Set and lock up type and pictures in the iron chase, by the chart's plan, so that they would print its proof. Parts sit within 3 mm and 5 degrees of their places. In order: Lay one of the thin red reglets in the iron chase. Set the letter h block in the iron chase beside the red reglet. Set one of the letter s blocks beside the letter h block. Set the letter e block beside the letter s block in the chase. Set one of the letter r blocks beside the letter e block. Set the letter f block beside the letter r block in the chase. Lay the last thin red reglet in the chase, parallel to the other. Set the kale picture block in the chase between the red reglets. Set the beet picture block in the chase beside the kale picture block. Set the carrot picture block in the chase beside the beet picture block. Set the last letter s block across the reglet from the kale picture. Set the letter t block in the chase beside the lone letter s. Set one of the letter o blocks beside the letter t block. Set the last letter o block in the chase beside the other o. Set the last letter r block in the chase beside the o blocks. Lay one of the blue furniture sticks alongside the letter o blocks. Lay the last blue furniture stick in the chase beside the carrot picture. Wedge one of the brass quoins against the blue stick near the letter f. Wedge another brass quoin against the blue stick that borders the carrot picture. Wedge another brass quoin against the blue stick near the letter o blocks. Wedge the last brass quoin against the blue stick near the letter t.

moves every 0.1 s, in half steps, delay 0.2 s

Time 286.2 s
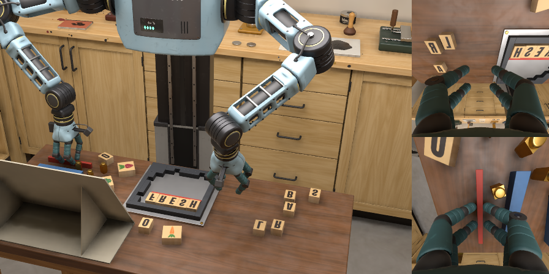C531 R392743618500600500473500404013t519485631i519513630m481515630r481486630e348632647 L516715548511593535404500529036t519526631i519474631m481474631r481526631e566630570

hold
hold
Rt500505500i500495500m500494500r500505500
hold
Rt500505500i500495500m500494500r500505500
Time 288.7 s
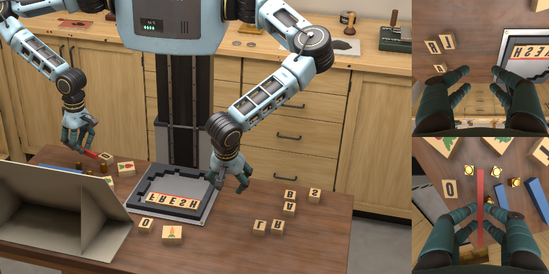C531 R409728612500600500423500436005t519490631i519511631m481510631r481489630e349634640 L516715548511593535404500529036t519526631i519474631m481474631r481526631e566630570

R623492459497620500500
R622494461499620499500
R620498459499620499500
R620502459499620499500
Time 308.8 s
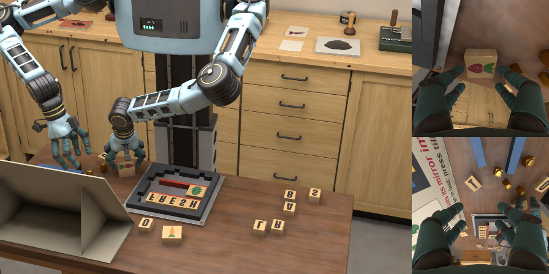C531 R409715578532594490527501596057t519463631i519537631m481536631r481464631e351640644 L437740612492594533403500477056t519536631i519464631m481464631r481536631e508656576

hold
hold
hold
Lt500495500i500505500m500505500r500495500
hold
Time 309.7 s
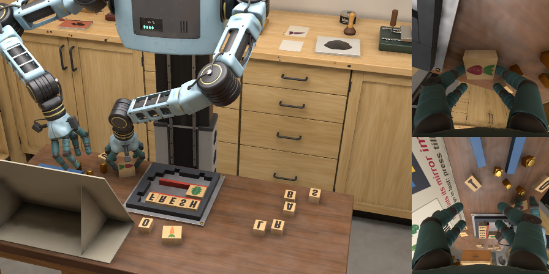C531 R409715578532594490527501596057t519463631i519537631m481536631r481464631e351640644 L437740612492594533403500477048t519531631i519468631m481469631r481531631e508656576

Lt500491498i500516497m500513497r500487497
hold
Lt500488498i500518496m500510498r500491498
Lt500489499i500515497m500503500r500497500
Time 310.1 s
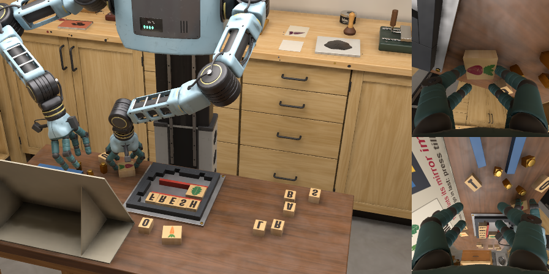C531 R409715578532594490527501596057t519463631i519537631m481536631r481464631e351640644 L437740612492594533403500477045t519530631i519469631m481481628r481518629e508656576

Lt500492499i500512498m500498501r500502501
Lt500494500i500509499m500494502r500506502
L503484503t500495500i500508499m500493502r500507502
L503458503t500496499i500507499m500493501r500507501
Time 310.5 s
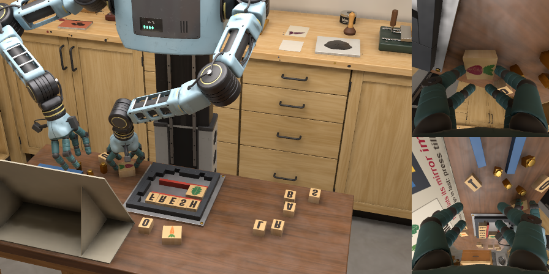C531 R409715578532594490527501596057t519463631i519537631m481536631r481464631e351640644 L437740612492594533403500477046t519530631i519469631m481480629r481520630e508656576

L509434497500496500500i500506499m500494501
L520424487500486500500t500497499i500505499r500504500
L538434470500472500500t500496499i500507499m500499500r500501500
L557452455500458500500t500493499i500512498m500504499r500496499
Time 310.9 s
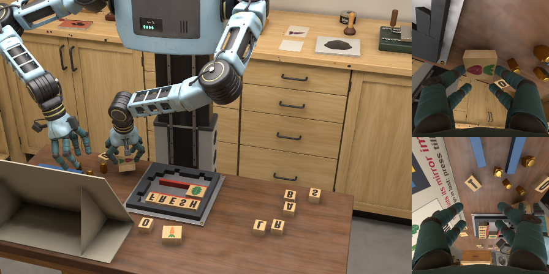C531 R409715579532594490527501596057t519463631i519537631m481536631r481464631e351640644 L438731611491594533403500475046t519530631i519468631m481475630r481525630e511652572

L579472438500440500500t500490498i500516497m500509498r500491498
L598486423501426499500e635474472
L612496412501416499500t500491498i500514497m500504499r500496499
L618506407501412499500t500493499i500511498m500498500r500502500
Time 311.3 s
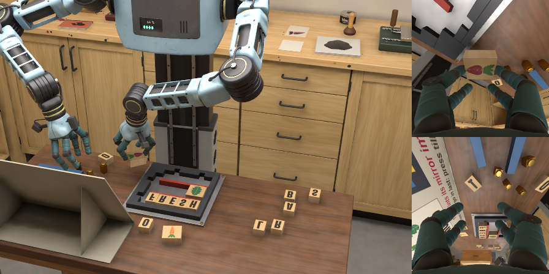C531 R409715578532594490527501596057t519463631i519537631m481536631r481464631e351640644 L449725601481594528416499446045t519530631i519469631m481481629r481519629e528647566

L614514411501414499500t500495499i500509498m500495501r500505501
L605522419500422500500t500496500i500507499m500494502r500506502
L586522434500436500500t500497500i500506499m500494502r500506502
L565518450500454500500m500496501
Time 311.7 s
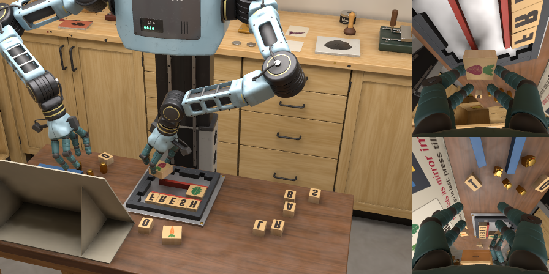C531 R409715578532594490527501596057t519463631i519537631m481536631r481464631e350640645 L469727584469594515456500410046t519530631i519468631m481477630r481523630e554645569

L542512469499470499500t500496499i500507499m500499500r500501500
L523506484499484499500t500494499i500509498m500502499r500498499
Lt500493499i500511498m500504499r500496499
hold
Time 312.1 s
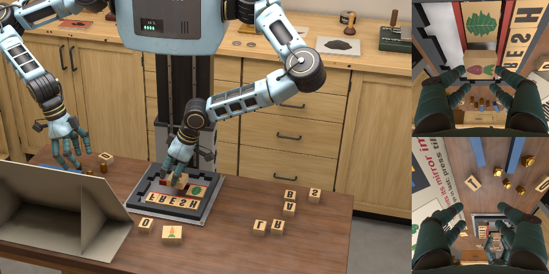C531 R409715578532594490527501596057t519463631i519537631m481536631r481464631e351640645 L476729579467594509472500404046t519530631i519469631m481476630r481524630e563644573

hold
Lt500494499i500510499m500501500r500499500
L501502501t500496499i500507499m500497500r500503500
L497510500t500496500m500496501r500504501
L494518500t500497500i500506499m500495501r500504501
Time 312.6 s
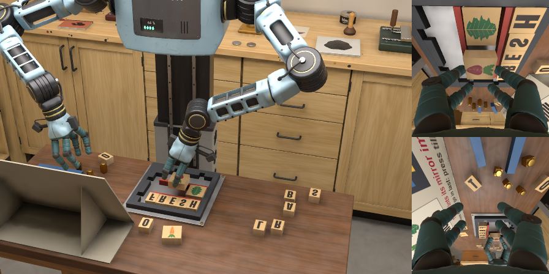C531 R409715578532594490527501596057t519463631i519537631m481536631r481464631e351640645 L476729578467594509473500404046t519530631i519468631m481478630r481522630e563644573

L496526501501502499500t500495499i500508498m500499500r500501500e482508495
L499528501t500494499i500510499m500502500r500498500e485508495
L503524500t500493499i500511498m500504499r500496499e490506498
L506518500t500493499m500504499r500496499e497504500
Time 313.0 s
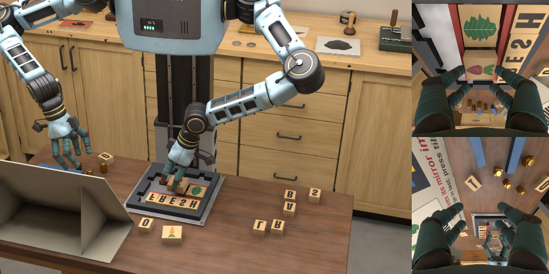C531 R409715578532594490527501596057t519463631i519537631m481536631r481464631e351640645 L475734578468594510472501404046t519530631i519469631m481476630r481524630e561646573

L507508502r500498499
L508504500t500495499i500509499m500499500r500501500
Lt500496499i500507499m500497501r500503501
Li500506499m500496501r500504501
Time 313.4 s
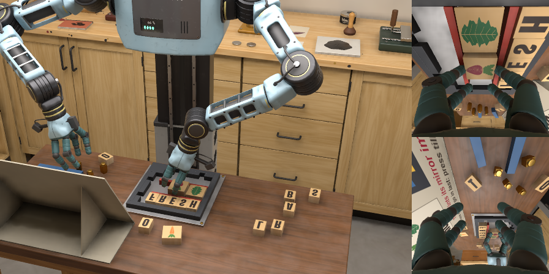C531 R409715578532594490527501596057t519463631i519537631m481536631r481464631e351640645 L476736578468594510472501404046t519530631i519469631m481478630r481522629e561646573

hold
Lt500495500i500508499m500499500r500501500
Lt500494499i500511498m500503499r500497499
Lt500493499i500512498m500505499r500495499
Lt500496499i500506499m500502499r500498499
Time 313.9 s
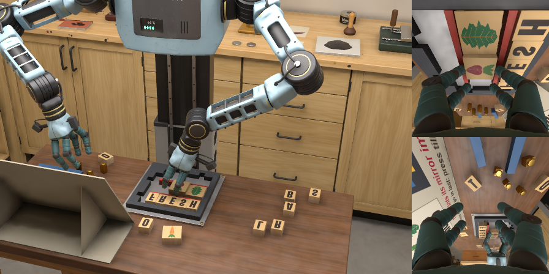C531 R409715578532594490527501596057t519463631i519537631m481536631r481464631e351640645 L476736578468594510472501404046t519530631i519468631m481476630r481524630e561646573

Lt500501500i500499500m500498501r500502501
Lt500503500i500497500m500494501r500506501
Lt500504500i500496500m500493501r500507501
Lt500506500i500494500m500489501r500511501
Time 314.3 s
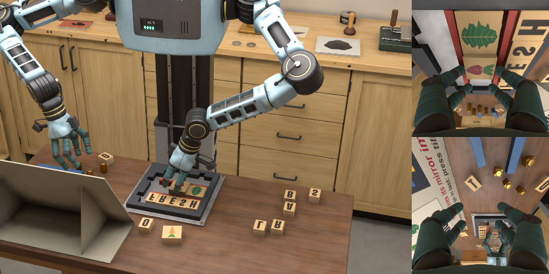C531 R409715578532594490527501596057t519463631i519537631m481536631r481464631e351640645 L476736578468594510472501404050t519532631i519466631m481475630r481525630e561646573

Lt500504500i500497500m500490500r500510500
Lt500502500i500499500m500493500r500507500
Lr500504500
hold
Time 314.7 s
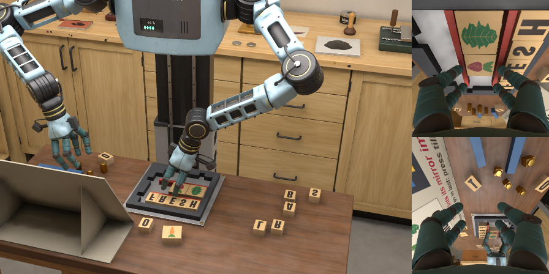C531 R409715578532594490527501596057t519463631i519537631m481536631r481464631e351640645 L476736578468594510472501404058t519536631i519463631m481465631r481535631e561646573

hold
L501494501
L501482501
L502470496499498501500
L501462483499496501500
L499464460500492500500
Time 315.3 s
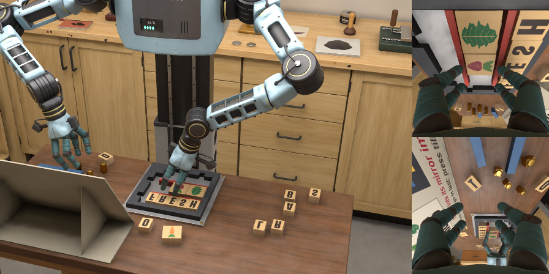C531 R409715578532594490527501596057t519463631i519537631m481536631r481464631e351640645 L476733577468594510472500404057t519536631i519463631m481464631r481536631e562645573

L495470436500488500500
L493478411500484500500
L493484387500482500500e482482484
L492490374499478501500e472488482
